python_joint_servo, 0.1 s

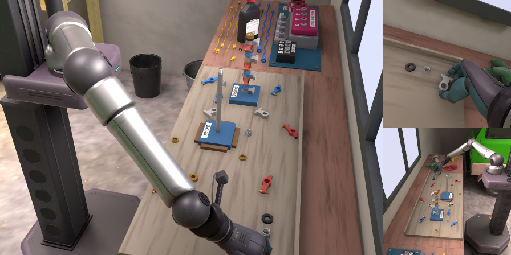R joints 54 81 28 51 21 35 -53, 641 -340 41, 5 37 -93, 99 -15 0, 25, tips 15 19 124, 15 74 125, 6 44 66, -10 40 59, -21 40 54. Torso joints 704. Base. Camera 661 -987 864, -20 78 -59, 97 24 0
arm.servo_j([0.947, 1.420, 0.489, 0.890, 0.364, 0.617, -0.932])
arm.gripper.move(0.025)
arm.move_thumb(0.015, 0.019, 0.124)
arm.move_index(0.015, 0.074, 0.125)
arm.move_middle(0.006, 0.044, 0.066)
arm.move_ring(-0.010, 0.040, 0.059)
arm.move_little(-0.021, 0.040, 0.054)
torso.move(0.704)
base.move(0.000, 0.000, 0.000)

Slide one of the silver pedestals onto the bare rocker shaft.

arm.servo_j([0.947, 1.414, 0.489, 0.896, 0.364, 0.616, -0.930])
arm.gripper.move(0.010)
arm.move_thumb(0.016, 0.036, 0.121)
arm.move_index(0.017, 0.058, 0.122)
arm.move_middle(0.006, 0.044, 0.064)
arm.move_ring(-0.010, 0.041, 0.057)
arm.move_little(-0.021, 0.041, 0.053)
